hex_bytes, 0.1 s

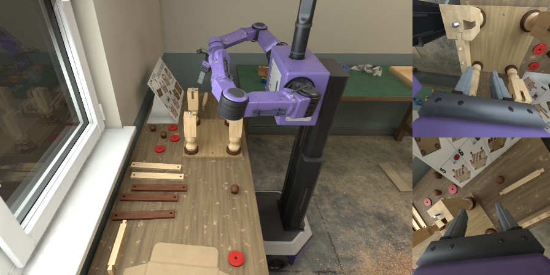R -18 649 1439, -33 94 1, 44 14 89, 64. L 84 612 1159, 14 97 22, -98 10 16, 40. Base. Camera 897, 0 60 80, 100 0 0

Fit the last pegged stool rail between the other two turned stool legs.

7B690F8627CC7BC92E6038BF89D76F85671C881929800800800
